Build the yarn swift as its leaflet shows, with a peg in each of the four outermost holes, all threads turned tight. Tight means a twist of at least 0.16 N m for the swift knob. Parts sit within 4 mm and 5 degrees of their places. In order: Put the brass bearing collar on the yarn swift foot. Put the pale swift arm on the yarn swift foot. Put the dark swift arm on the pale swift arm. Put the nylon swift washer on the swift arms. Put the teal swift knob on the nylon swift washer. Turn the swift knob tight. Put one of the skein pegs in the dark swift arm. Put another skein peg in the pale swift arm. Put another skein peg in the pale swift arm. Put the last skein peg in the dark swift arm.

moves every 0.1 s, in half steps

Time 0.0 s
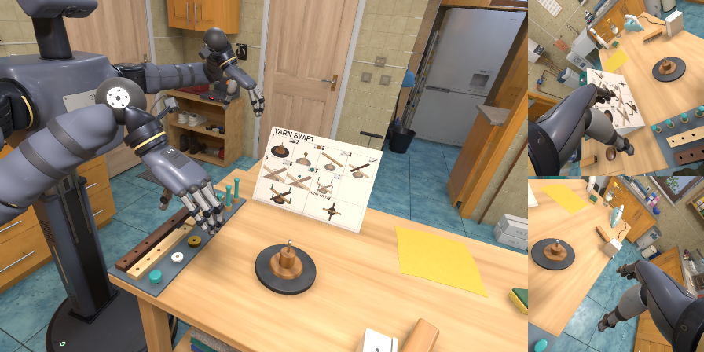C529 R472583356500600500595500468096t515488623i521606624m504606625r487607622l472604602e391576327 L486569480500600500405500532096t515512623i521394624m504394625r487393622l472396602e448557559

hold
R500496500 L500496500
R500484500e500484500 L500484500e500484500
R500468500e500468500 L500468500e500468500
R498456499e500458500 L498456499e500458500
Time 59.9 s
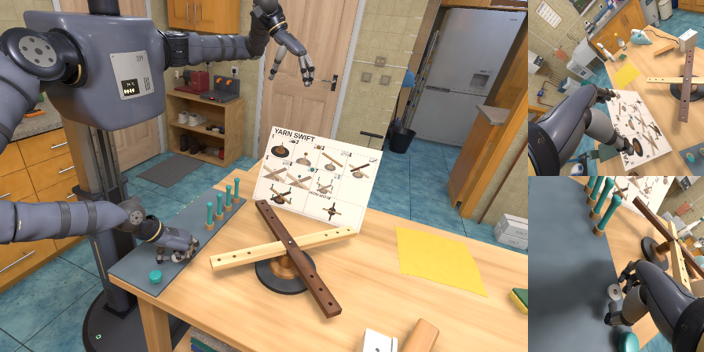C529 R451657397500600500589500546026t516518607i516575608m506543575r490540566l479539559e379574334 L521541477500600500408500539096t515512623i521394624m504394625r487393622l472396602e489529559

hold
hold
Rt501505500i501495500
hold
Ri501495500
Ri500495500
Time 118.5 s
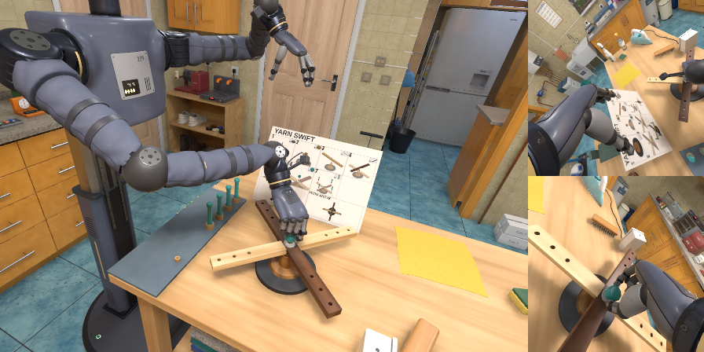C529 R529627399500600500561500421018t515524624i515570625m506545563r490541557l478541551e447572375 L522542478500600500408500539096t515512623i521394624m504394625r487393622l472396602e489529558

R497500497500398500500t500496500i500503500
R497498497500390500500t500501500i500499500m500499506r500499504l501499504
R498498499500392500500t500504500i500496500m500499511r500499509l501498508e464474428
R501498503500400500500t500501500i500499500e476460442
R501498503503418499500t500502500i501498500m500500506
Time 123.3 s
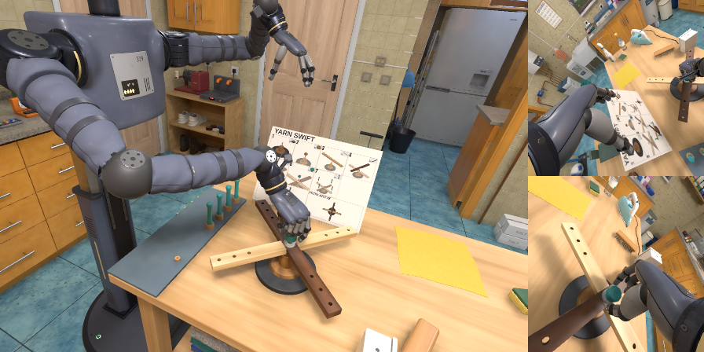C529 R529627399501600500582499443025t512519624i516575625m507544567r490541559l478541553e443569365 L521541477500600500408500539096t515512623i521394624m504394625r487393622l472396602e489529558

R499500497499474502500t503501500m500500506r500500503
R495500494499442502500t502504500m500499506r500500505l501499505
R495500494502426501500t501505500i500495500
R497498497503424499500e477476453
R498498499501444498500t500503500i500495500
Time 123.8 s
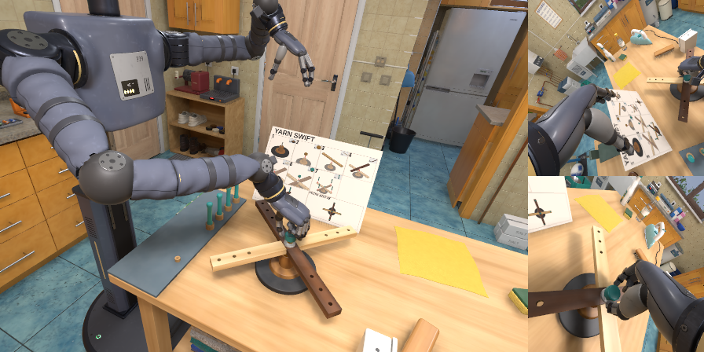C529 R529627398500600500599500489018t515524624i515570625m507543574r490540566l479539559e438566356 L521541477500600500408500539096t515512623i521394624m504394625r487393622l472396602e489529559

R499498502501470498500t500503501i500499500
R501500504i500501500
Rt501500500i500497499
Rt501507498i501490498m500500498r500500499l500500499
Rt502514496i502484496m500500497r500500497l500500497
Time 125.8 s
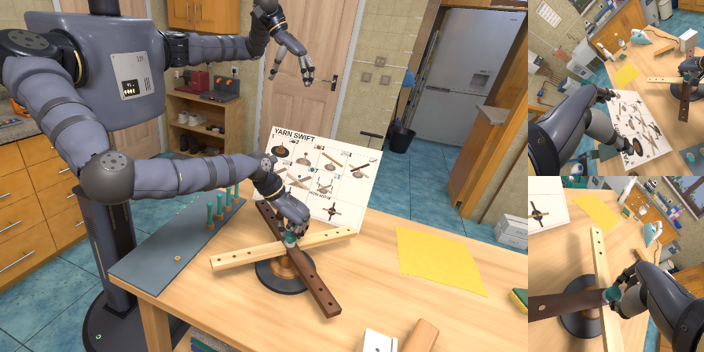C529 R529627399501600500597499474013t507528623i516567625m507545563r490543556l478542551e439568358 L522541477500600500408500539096t515512623i521394624m504394625r487393622l472396602e489529559

R497502495499526502500
Rt516538483i506462481
hold
Rt517538482
hold
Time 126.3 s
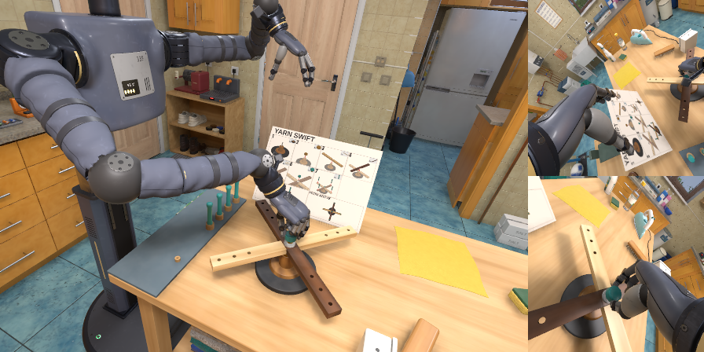C529 R529627399501600500593500464013t507528623i517566625m507545563r489543556l478542551e440568360 L522541477500600500408500539096t515512623i521394624m504394625r487393622l472396602e489529559

Rt518539482
hold
hold
R498500499500500500500
Rt519539481
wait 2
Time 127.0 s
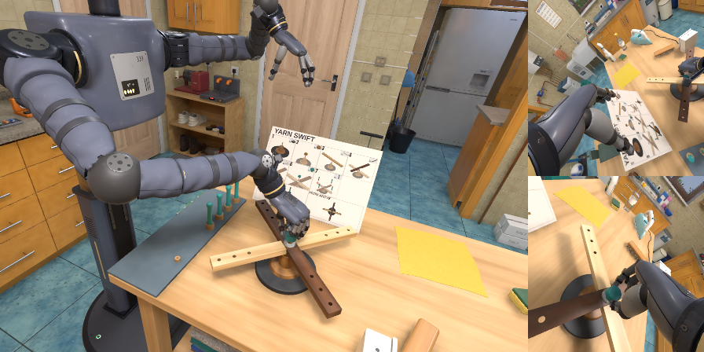C529 R529627399501600500594499465013t508528623i517566625m507545563r489543556l478542551e440568360 L522541477500600500408500539096t515512623i521394624m504394625r487393622l472396602e489529558

R500500500500500500500t520539481
hold
hold
Rt521540481
R500500500500500500500
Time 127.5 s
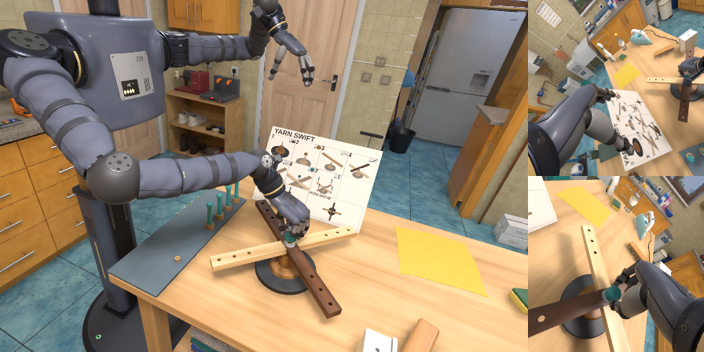C529 R529627399501600500594499466013t509528623i517566625m507545563r489543556l478542551e440568360 L521541477500600500408500539096t515512623i521394624m504394625r487393622l472396602e489529558

hold
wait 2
Rt516535485i505467485
Rt509515496i501485496
Rt500499500i500501500
Rt501498500i501502500
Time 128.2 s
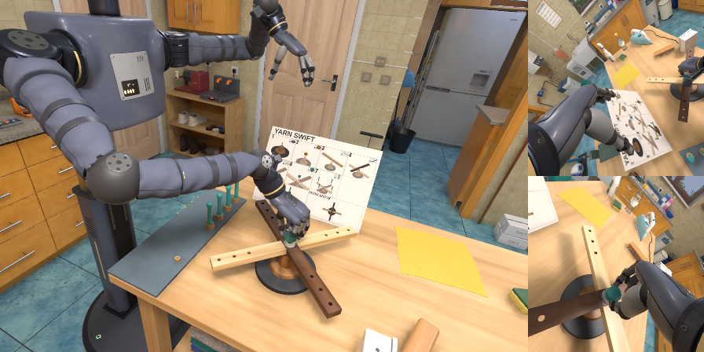C529 R529627399501600500594499467015t508526624i517567625m507545563r489543556l478542551e439568360 L522541477500600500408500539096t515512623i521394624m504394625r487393622l472396602e489529558

Rt501498500i501503500
Rt501497500i501503500
Rt503489500i500510500m500499504r500499502l501498502
Rt504492500i498509500m500499506r500498506l500499503
Rt504495500i498505500l501498506
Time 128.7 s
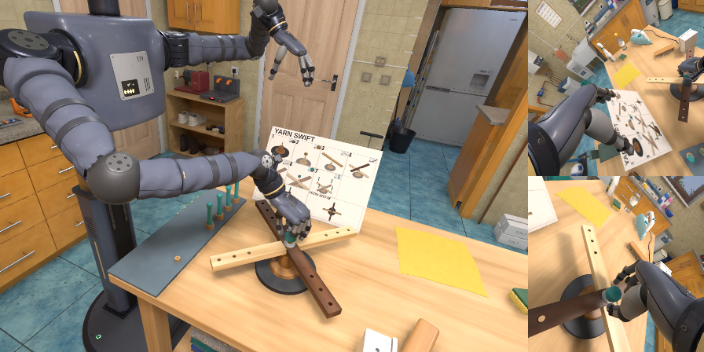C529 R529627399501600500594499466028t511517624i517577625m507544566r490541558l478541553e440568360 L521541477500600500408500539096t515512623i521394624m504394625r487393622l472396602e489529558

Rt503500500i498499500m499500506r500499503
Rt502501501m499500506r500500502l500500503
R499494497500502500500r500500502l500500502
R497488497499506502500l500500502
R497480497r500500502l501499502
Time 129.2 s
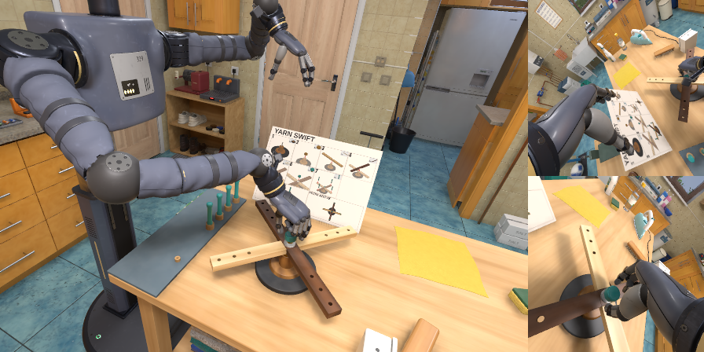C529 R529626398500600500593500464028t514517625i515576625m506544573r490540563l478540558e440568360 L521541477500600500408500539096t515512623i521394624m504394625r487393622l472396602e489529558

R498476499r500500502
R498482499
hold
Rr500500501
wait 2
R500500500t501498500i501503501m500500503
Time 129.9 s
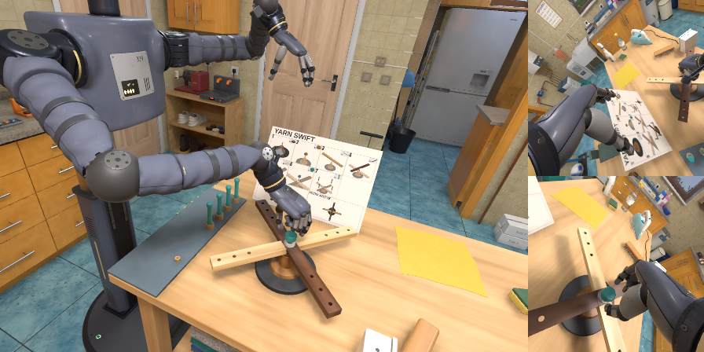C529 R528622398500600500593500463028t514517625i515576625m506544574r490540566l479539559e440567359 L521541477500600500408500539096t515512623i521394624m504394625r487393622l472396602e489529558

Rt500490501i501512502m500500516
Rt500480501i504521501m499517539
Rt500475499i506523499m500548547
Rt501480497i506517497m501560534
Ri505509498m502541513
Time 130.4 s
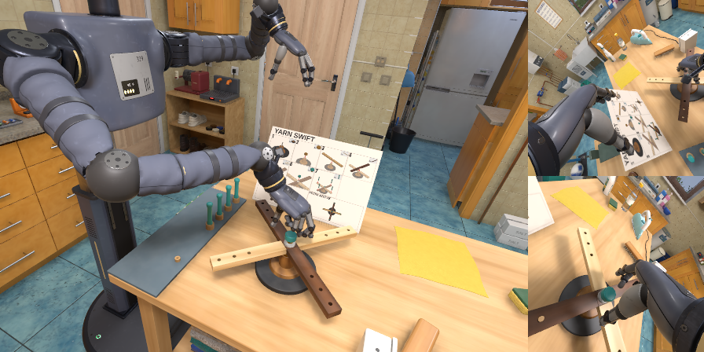C529 R528622398500600500593500463085t515493624i521602625m505583625r490540566l479539559e440567359 L521541477500600500408500539096t515512623i521394624m504394625r487393622l472396602e489529558

Ri503504499m501523501
hold
hold
hold
R492496506501498498500t500506502i500498501m500498500
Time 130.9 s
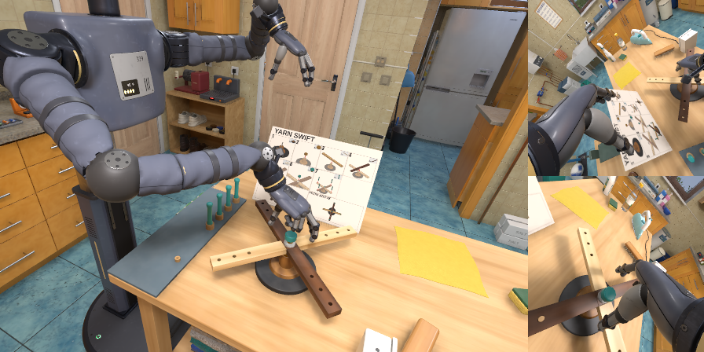C529 R528622398500600500593500463096t515488623i524606624m506606626r490540566l479539559e440567359 L521541477500600500408500539096t515512623i521394624m504394625r487393622l472396602e489529558

R479494512499496497500t500516501i500489501m500489499
R460492521499494497500t500516501i500489501m500488499
R444490531499490497500i500488500m500489500
R431492541498484499500t500509499i500490499m500488500e476504476
R422498547500482500500t499514500i500489500m500488500e476502476
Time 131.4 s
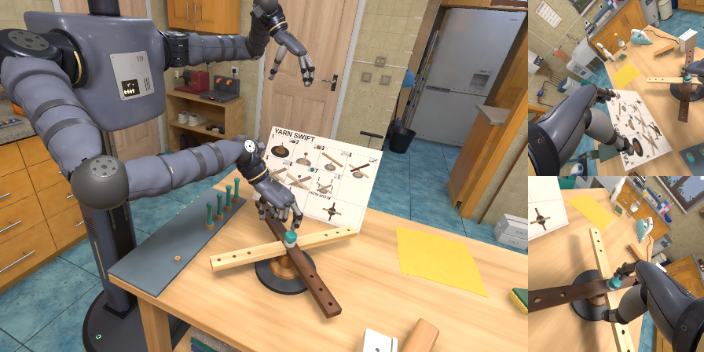C529 R517620405503600499596497471070t516506624i524590625m506591625r490540566l479539559e435568354 L521541477500600500408500539096t515512623i521394624m504394625r487393622l472396602e489529558

R420504548502480501500t499515500i500488500m500488500
R418508548501478503500t500513500i500487500m500488500
R418512548499478504500t500508500i500488500m500488500
R418514548499478502500t500501500i500495500m500493500e480512492
R420512548501478503500t500501500i500495500m500495500e483512495
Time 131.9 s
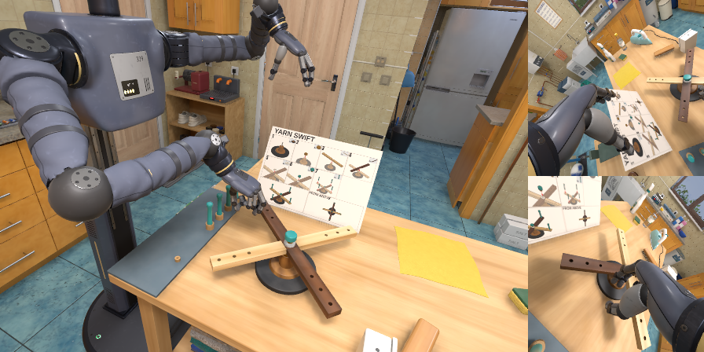C529 R494623418502600499600498491036t515522624i524573625m506573625r490540566l479539559e428572350 L521541477500600500408500539096t515512623i521394624m504394625r487393622l472396602e489529558

R420512548501480503500t500502500i500498500m500498500e484516497
R418514548499480502500t501515497i499492499m500493498r500500498l500500498e485520502
R420514548499480502500t500503500i500498500m500498500r501500500l500501500e487520507
R427514544501484503500t501513497i499493498m500493498r500500498l500500499e491520510
R437510539501488503500t500493501i501503500m500502501r500500501l500500501
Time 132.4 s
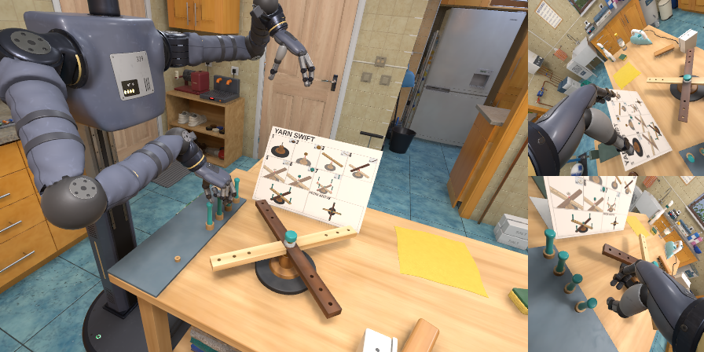C529 R473626431501600500600499509023t515530623i523567625m506567624r490540565l479539559e424577351 L521541477500600500408500539096t515512623i521394624m504394625r487393622l472396602e489529558

R456508526499492502500
R474504515500496500500
R487502507500498500500
hold
R500500500
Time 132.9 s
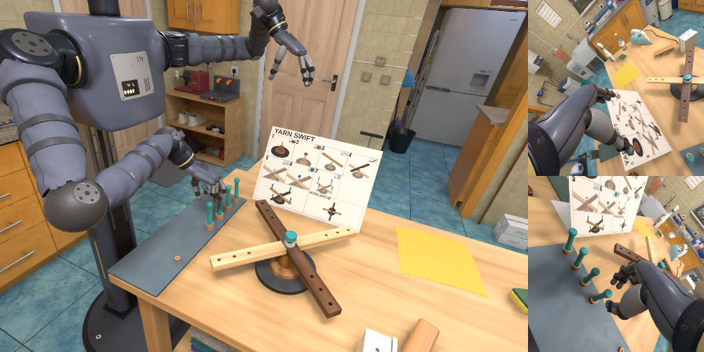C529 R466627435500600500599500513031t515524624i524570625m506569625r490540566l478539559e423580352 L521541477500600500408500539096t515512623i521394624m504394625r487393622l472396602e489529558

hold
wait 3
R501506498
R503514499
R501522498
R500524500
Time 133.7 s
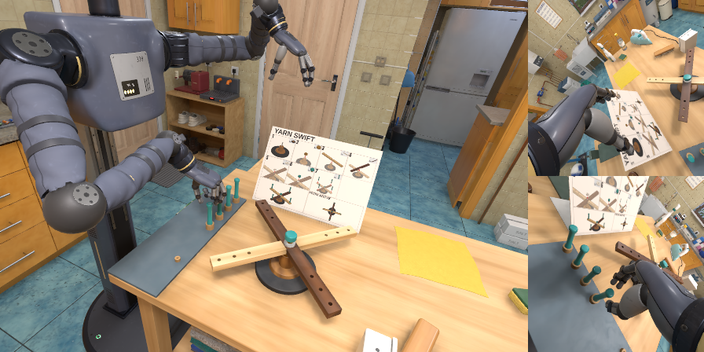C529 R466630435500600500599500513031t515524624i524570625m506569625r490540566l478539559e423580352 L521541477500600500408500539096t515512623i521394624m504394625r487393622l472396602e489529558

R500522500
R500516500t500504500i500498500m500496500
R500508500t500505500i500497500m500495500
R500504500
Rt500504500i500497500m500495500
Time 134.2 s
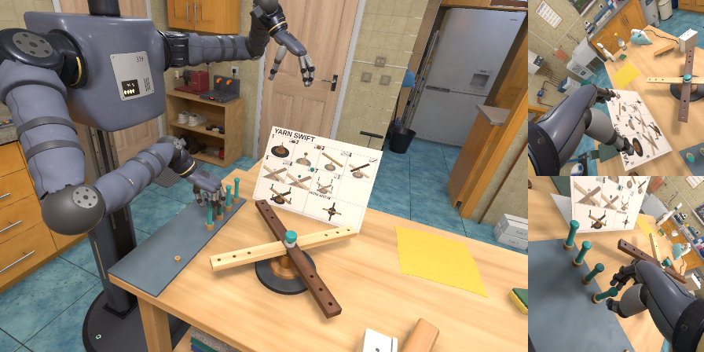C529 R466634435500600500599500513024t515528624i524567625m506565625r490540566l478539559e421582353 L521541477500600500408500539096t515512623i521394624m504394625r487393622l472396602e489529558

Rt500503500i500497500m500495500
Rt500503500i500497500m500495500
Rt500503500i500497500m500495500
Rt499503500i500497500m500495500
Rt499499500i500496500m500495500
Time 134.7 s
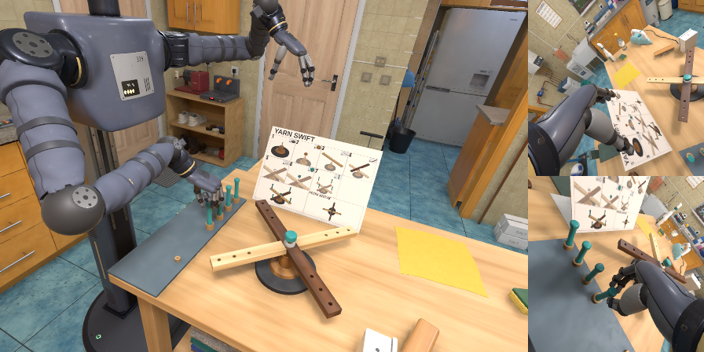C529 R466634435500600500599500513015t515531624i524564625m506559626r490540566l478539559e421582353 L521541477500600500408500539096t515512623i521394624m504394625r487393622l472396602e489529558

Rt500501499i500501500m500499499
Rt501508498i499499500m500497498r500500499l501500499
Rt502516495i499497498m500496497r500500497l501500497
Rt502517495i498492498m499493497
R500498500i498490497r500500497
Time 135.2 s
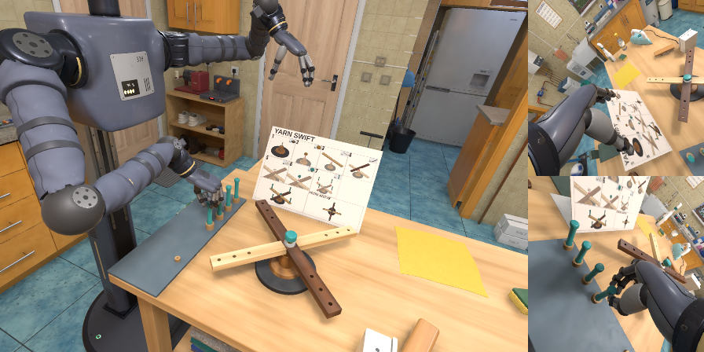C529 R466634435500600500599500513009t516535623i524565625m506554623r490540563l479539557e421582353 L521541477500600500408500539096t515512623i521394624m504394625r487393622l472396602e489529558

R498486499t501513496i498489497r500500497l501500498e507490498
R500472500t500510497m500499500l501501498e512484495
R506462495500502500500t500507498i499490497m501501501r500500497l501501498
R513458485499504502500r500500497l500500498
R534456465499506502500t501508498l500500498
